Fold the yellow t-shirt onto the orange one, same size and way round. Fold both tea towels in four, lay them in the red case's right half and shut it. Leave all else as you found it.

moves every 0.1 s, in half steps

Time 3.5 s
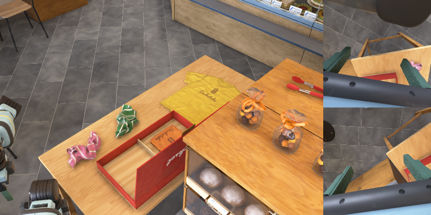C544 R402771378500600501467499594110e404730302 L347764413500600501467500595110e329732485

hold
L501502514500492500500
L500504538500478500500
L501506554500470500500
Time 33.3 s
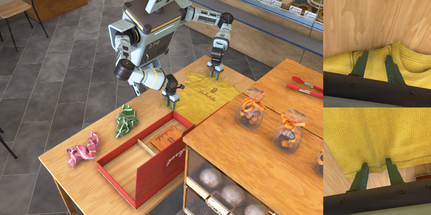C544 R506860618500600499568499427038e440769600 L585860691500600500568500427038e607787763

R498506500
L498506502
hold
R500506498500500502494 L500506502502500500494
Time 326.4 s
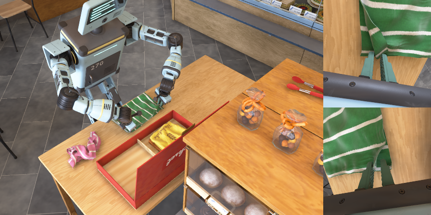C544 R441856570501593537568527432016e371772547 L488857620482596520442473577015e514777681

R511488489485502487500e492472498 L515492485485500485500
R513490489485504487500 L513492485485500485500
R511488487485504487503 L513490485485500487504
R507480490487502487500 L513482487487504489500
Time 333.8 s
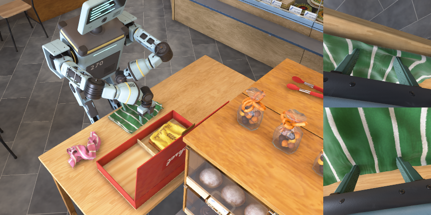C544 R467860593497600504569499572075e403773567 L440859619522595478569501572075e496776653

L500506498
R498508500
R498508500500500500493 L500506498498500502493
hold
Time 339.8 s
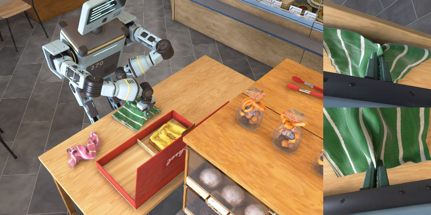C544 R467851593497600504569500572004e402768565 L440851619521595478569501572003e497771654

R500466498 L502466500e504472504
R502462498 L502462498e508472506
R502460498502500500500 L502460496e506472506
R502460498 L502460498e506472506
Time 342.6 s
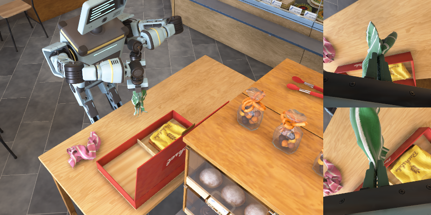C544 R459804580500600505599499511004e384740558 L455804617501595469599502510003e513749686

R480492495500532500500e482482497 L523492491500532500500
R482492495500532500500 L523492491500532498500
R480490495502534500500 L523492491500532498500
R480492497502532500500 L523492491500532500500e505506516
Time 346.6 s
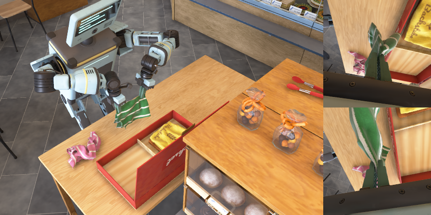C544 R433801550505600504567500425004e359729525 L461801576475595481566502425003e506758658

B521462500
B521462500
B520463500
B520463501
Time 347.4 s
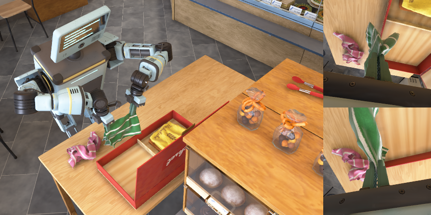C544 R422801516505600504567500426004e348729492 L450801542475595481566502425003e495758624

B513477500
B510481500
B508484500
B507488500
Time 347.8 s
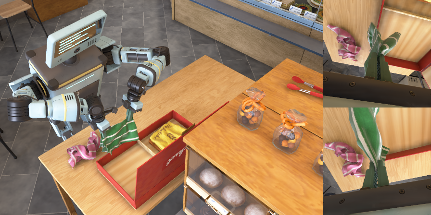C544 R419801507505600504567500426004e345729482 L447801533475595481566502425003e492758615

B505492500
hold
hold
hold
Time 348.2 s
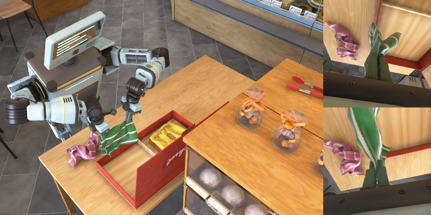C544 R418801505505600504567500426004e344729480 L447801531475595481566502425003e491758613

hold
hold
hold
hold
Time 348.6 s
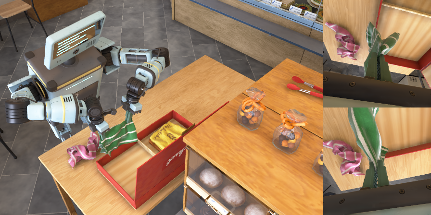C544 R418801505505600504567500426004e344729480 L447801531475595481566502425003e491758613

hold
hold
R517502481496500496500 L517502481496500496500
R532504462492500494500 L532504462492500492500
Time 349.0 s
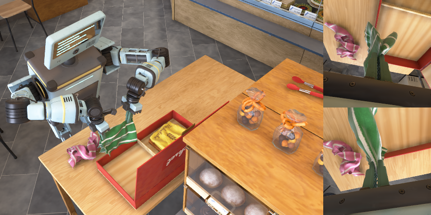C544 R420801504506600503567498426004e344729480 L448801529476595480566501425003e491758612

R541504454490500491500 L539506454490500491500
R541504454488500491500 L541504454488500491500
R538502456489502489500 L538504456489500489500
R538504456489502489500 L538504456491500489500e493496482
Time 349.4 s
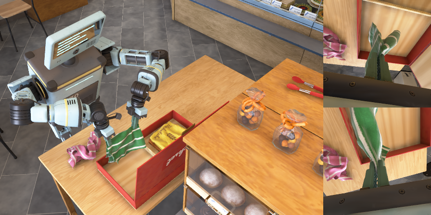C544 R428802494512599495566489426004e348731480 L456802520482595473566491426003e490760608

R538504456488500491500 L538504456491500489500
R540502456490500491500e522504507 L538502456489500489500
R540502456490500491500 L538504456488500491500
R538502456489500489500 L538502456488500491500
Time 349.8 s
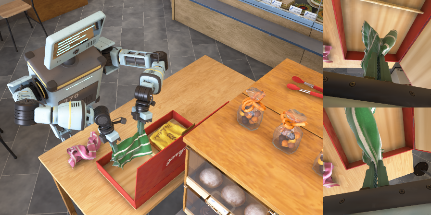C544 R437802484518598488565479427004e352733481 L465802510489593466565481427003e489760604

R538504456489500489500 L539502454491500489500
R538504456488500491500 L538504456491500489500
R536504460488500491500 L534508460490500491500e493502486
R534508464490500491500 L534510462488500491500
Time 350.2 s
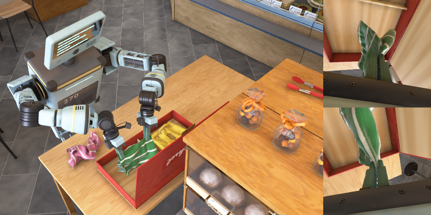C544 R445803475525595481563469429004e356736482 L473803501495591460563472428003e487761600

R530514470492500492500 L528514467490500491500
R523522473494500494500 L523522473494500494500
R519526477494500496500 L519524479496500496500
R517528481494500496500 L517528481496500496500
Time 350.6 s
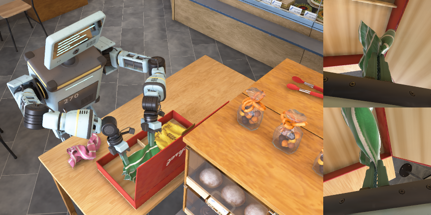C544 R451807469529593476562463431004e360740482 L478807495499590456562465429003e485763597

R515530483496500496500 L517530483494500496500
R515528483496500496500 L517530483494498496500
R515528483494500496500 L515530483496500496500
R515530481494500496500 L515530483496500496500
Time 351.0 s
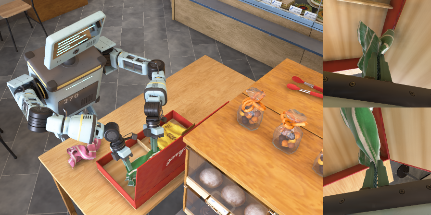C544 R454814465531591473561459432004e362744482 L482814491502588453561461431003e485768595

R515528483496500496500 L515528485494500496500
R513526485496500496500e512510505 L513528487
R511524491e512510505 L511524491498500498500e496506494
R506520494 L506520492
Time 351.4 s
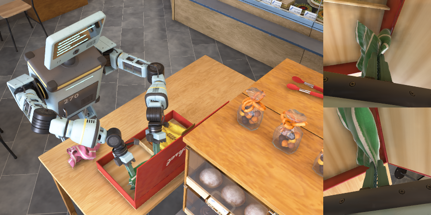C544 R457820462534590471560456433004e365747483 L485820488504587451560458432003e484771593

R504520496 L504518494
R502518496 L502520496
R502518496 L502518498
R502516498 L502516498
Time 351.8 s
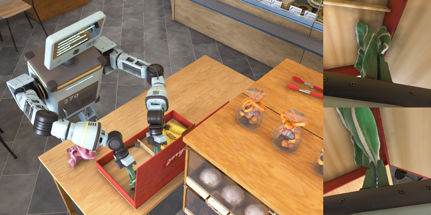C544 R458824462534590471560456433004e366750483 L486824487504587450560458432003e483772592

R502518500 L500518500
R500518502 L498518502
R494518506 L496518506
R489516509 L491516510
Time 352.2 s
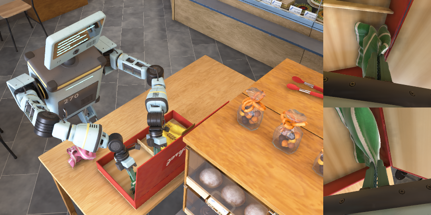C544 R458827462534590471560456433004e367752482 L485827487504587450560458432003e483774593

R487516511 L489516513
R487516513502500502500 L487516515500500502500
R487518515 L485518515502500502500
R485520517 L485520517
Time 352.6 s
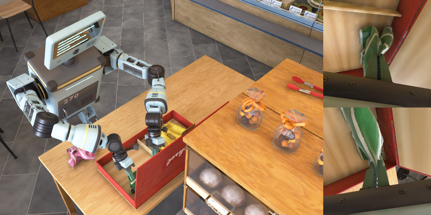C544 R455831464533590472560457433004e366752482 L483831490503587450560459432003e484776595

R483522519502500502500 L483520519502500502500
R481524521 L479522521504500504500
R479526523504500502500e487518487 L479524523
R477526523504500504500e485518487 L479526525504500502500
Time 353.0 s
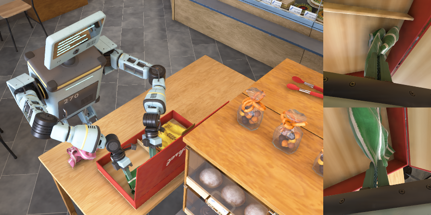C544 R451836470532591474561459432004e364754480 L478836495502588452561461431003e486778598

R477526523504500504500 L477526525504500504500
R478526527504500502500 L477528527504500504500e505504512
R478526527504500502500 L477526525504500502500
R477526525504500504500 L477524523504500502500
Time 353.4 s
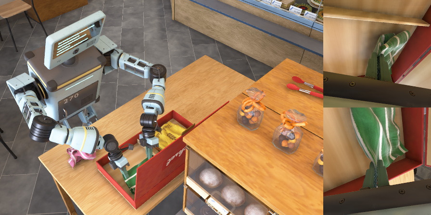C544 R446842475530593476562463431004e362755479 L473842500500589455562465430003e487779601

R477526523 L477526525504500504500
R479526523504500502500 L479524525504500504500
R479524525504500504500 L479524525
R481524523504500504500 L479524523504502502500
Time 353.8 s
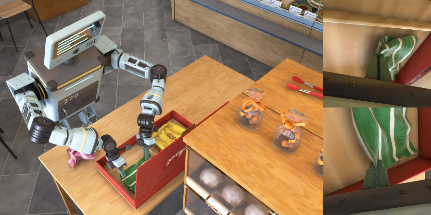C544 R441848480527594479563466430004e361757478 L469848506498590457563468429003e487782603

R483520521 L481520519
R483518517502500502500e492514494 L483518517502500502500
R485516515502500502500e490520491 L485516515502500504500
R487516513504502502500e488520491 L487514515504500504500
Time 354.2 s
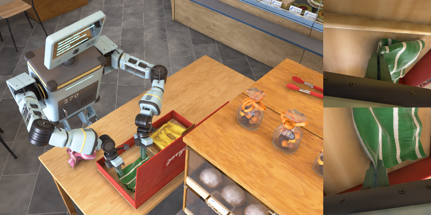C544 R437852484525595480563468429004e360760477 L465852509496591459563471428003e488784605

R487512513 L487512515
R489512513502500502500 L487512513502500502500
R491508510
L498502502
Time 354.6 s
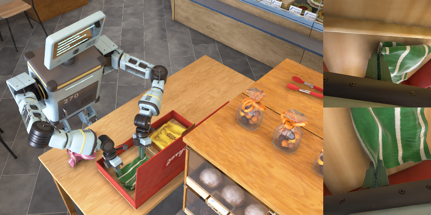C544 R435854487524595482564470429004e359762476 L462854512494592460564473428003e488785606

hold
hold
hold
hold
L500502498
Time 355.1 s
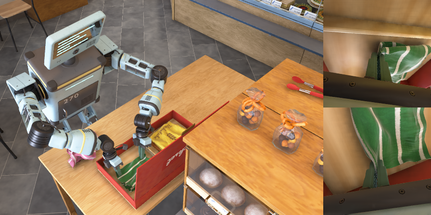C544 R435854487524595482564470429004e359762476 L462854512494592460564473428003e488785606

hold
hold
hold
R500500500500500500510 L500498500500500500510
R500498500500500500518 L500496500500500498519
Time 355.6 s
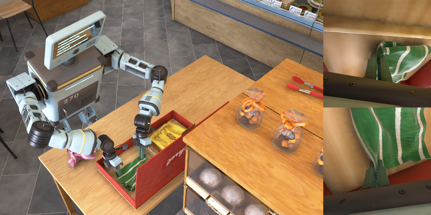C544 R435854487524595482564470429007e359762476 L462854512494592460564473428012e488785606

hold
R500498498 L500496500
hold
R500498500
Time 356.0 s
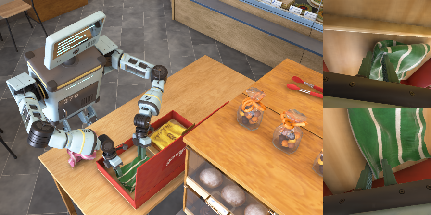C544 R435854486524595482564470429022e359761476 L462853512495592460564472428022e488785606

R498494504 L498494502
R496488506 L494490506
R494486508 L494486508
R492488508 L494486508
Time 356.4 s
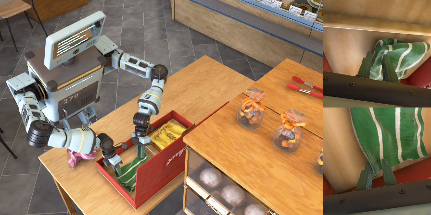C544 R434852487524595482563470429022e358760476 L461852513495592460564472428022e488784607

R492488508 L494486508e504486504
R494486508 L492488508
R494486508 L494488508
R494486508 L494486508
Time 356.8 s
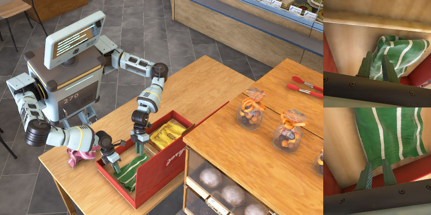C544 R433849489524595482564470429022e357758475 L460849514495592460564472428022e489782608

R494476508502500502500 L494474508502500502500
R494466508504500502500 L494464508
R494458508504500502500 L494460508504500502500
R494458508504500504503 L494460506504500504503
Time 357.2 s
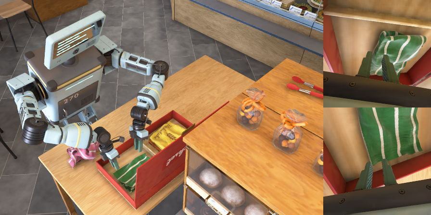C544 R431842491523596483564472428022e355754475 L459842516494592462564474428022e490778609

R494460508504500504500 L494460506504500504500
R494462506504502502500 L494460508504500502504
R482470497506512504500 L491464520506496500500
R470476490508524504500e478480497 L490468530510492501506e504470506
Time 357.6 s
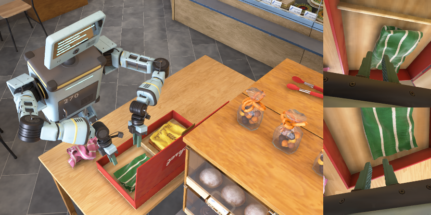C544 R429834491520597486562477425025e352750475 L457834519493593465565478428022e491774610

R465480488508530502500 L490468534512492501500
R467480488506532502504 L490468536512492501503
R465482486506530504500 L488470535512490499500
R465482486508530504500 L490468536512490499503
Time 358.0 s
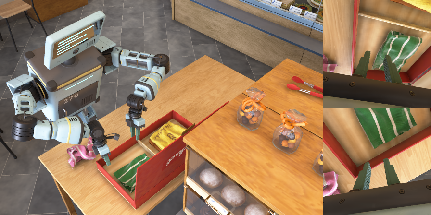C544 R421830488514598487544482412029e346746473 L455827526495596472570484431030e491768611

R467482488508530502500 L490468536512490499500
R467482488506530504503 L490468534512492499500
R467480488506530504500 L488470535512492501500
R465480488508530504500 L490468536512490501504
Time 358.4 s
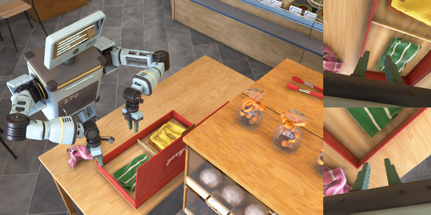C544 R414826486509599490523488403032e339744472 L452820534497598480575489435033e492763613

R465482488508530502500 L490468536512490499500
R467482488506530502503e468486498 L490468534512492499500
R467480488506530504500e472486500 L488470535512492499500e498474504
R465480488508530504500e470490498 L490468536512490499504e498472504
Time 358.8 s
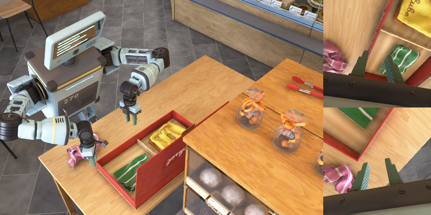C544 R406822483504600493501493400035e332742471 L450813541499599489579494439037e492759614

R467480488508530502500 L490468536512490499500e498472506
R465484488508530504504 L488470535512492501503
R467480488508530504500 L488468535512492499500
R471480488506528504500 L490470534510492499500
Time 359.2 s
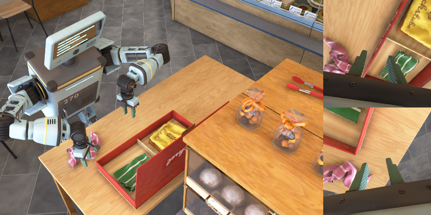C544 R399817480501600499478499402039e325741471 L448806549500600497583498445044e491753615

R480488493504518502500 L493482520506494500500
hold
L500500500
hold
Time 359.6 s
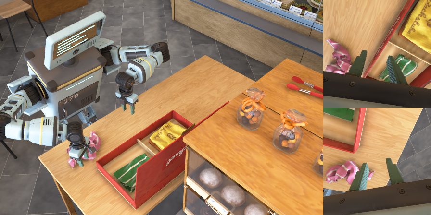C544 R397816479500600501471501404039e322741470 L447803552500600500585500447044e491752616

hold
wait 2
R498502498
hold
hold
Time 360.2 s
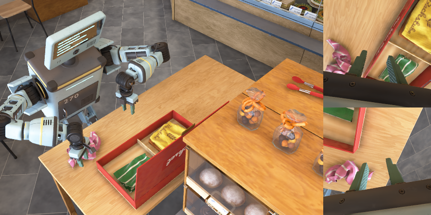C544 R396816479500600500471500404039e322741470 L447803552500600500585500447044e491752616

hold
B496500500
B485499500
B470497499
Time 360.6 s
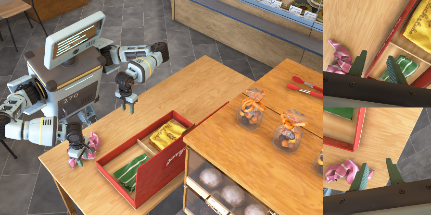C544 R394817481499600501471501404039e321741472 L445804554500600500585500447044e489752618

B456495499
B447494499
B443494499
B445494499
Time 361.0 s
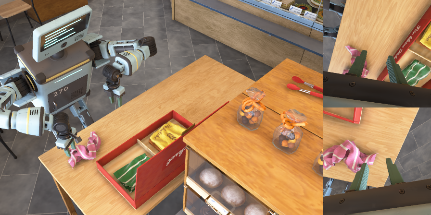C544 R375816497500600500470500404039e304741486 L426803569500600500585500447044e473752631

R502500500 B454495499
B467496500
B482498500
hold
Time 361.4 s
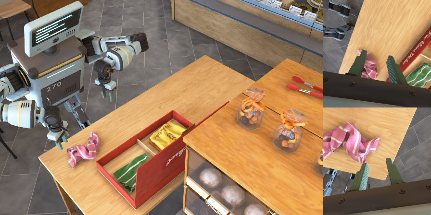C544 R365816506500600500470500404039e292741497 L416803578501600499584499447044e461752641

hold
hold
hold
hold
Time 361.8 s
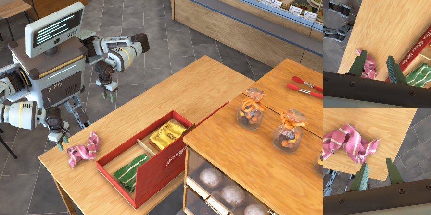C544 R366816505500600500470500404039e292741496 L417803577500600500585500447044e461752641

hold
hold
hold
R500510500500486500500
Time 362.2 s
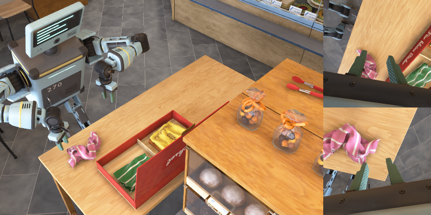C544 R366816505500600500471500404039e292741496 L417803577500600500585500447044e461752641

R502518500500472500500
R504524498500466500500
R504524498500466500500
R502524498500466500500
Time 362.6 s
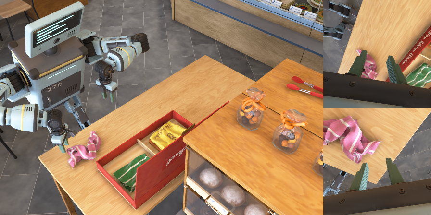C544 R367821505500600500496500400039e293744495 L417803577500600500585500447044e461752641

R502522498500466500500
R502522498500466500500
R504522500500466500497
R504524500500466500500e510508499
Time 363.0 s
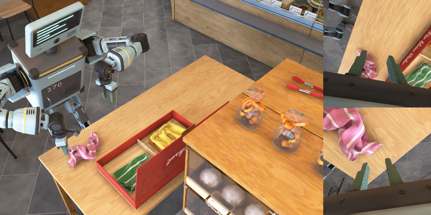C544 R368826504500600500522500402036e295747494 L417803577500600500585500447044e461752641

R502524498500466500500
R502522498500468500500
R502522500500468500500
R504522498500466500500
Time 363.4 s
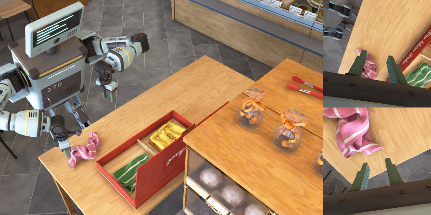C544 R368831504500600500546500411036e296750494 L417803577500600500585500447044e461752641

R502524498500466500500
R502524500502466500500
R502522498500466500500
R504522498500466500500
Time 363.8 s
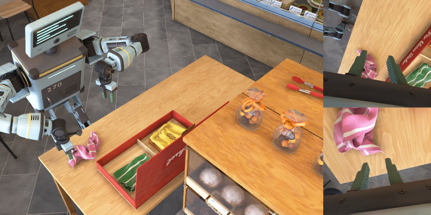C544 R369836504500600500567500426036e297753493 L417803577500600500585500447044e461752641

R504522500500466500497e506510498
R502524500500466500500e510506501
R502524498500466500500
R504522498500468498500
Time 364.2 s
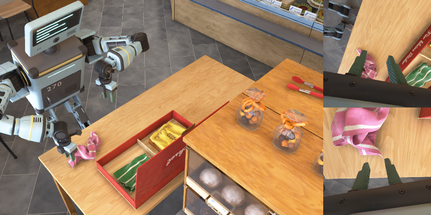C544 R369840504500600500582500443033e299755493 L417803577501600499585499447044e461751641

R502528500502468500500
R502522498500466500500
R502522498500466500500
R504524498500472500500
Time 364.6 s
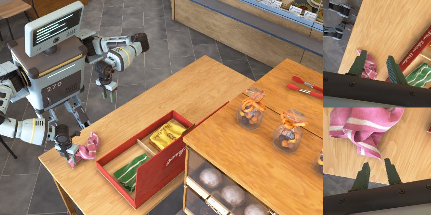C544 R370846503500600500595500467033e300758493 L417803577500600500585500447044e461751641

R504526498500478500500
R504528498500480500500
R502526500500480500500
R502524500500488500500
